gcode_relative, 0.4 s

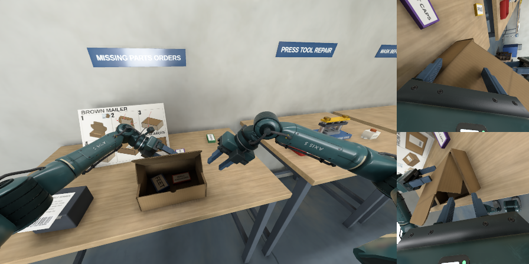R 447 -167 167, 31 50 -81, -22 -79 -57, 40. L 584 -11 111, -16 -78 -60, -57 -42 70, 93. Base. Camera 118 -22 489, 85 -21 -48, -24 -97 0

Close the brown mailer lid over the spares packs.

T1 G91 G1 X1.5 Y4.8 Z12.3 A14.4 B8.2 C-1.3 S40.0
